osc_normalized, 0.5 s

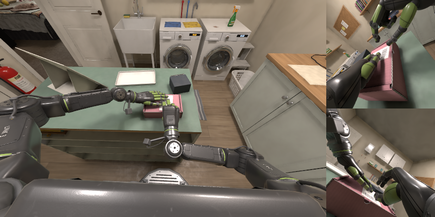R 438 3 955, 85 6 -52, 52 3 85, 22, tips 15 28 125, 24 65 125, 7 65 125, -10 40 66, -21 38 59. L 497 85 873, 13 -25 -96, -37 88 -28, 30, tips 55 -104 74, 26 -143 97, 5 -154 101, -19 -145 97, -40 -123 85. Base. Head 2 53. Camera 93 4 1404, 60 2 -80, 4 -100 0

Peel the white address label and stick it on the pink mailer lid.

[0.041, -0.082, 0.021, -0.003, 0.023, 0.208, 0.81, 0.001, 0.052, -0.012, 0.000, -0.027, 0.002, 0.000, -0.026, 0.004, 0.000, 0.000, 0.000, 0.000, 0.000, 0.000, -0.029, -0.016, 0.090, 0.000, 0.000, 0.000, 0.75, 0.000, 0.000, 0.000, 0.000, 0.000, 0.000, 0.000, 0.000, 0.000, 0.000, 0.000, 0.000, 0.000, 0.000, 0.000, 0.002, 0.000, 0.000, 0.000, 0.000]
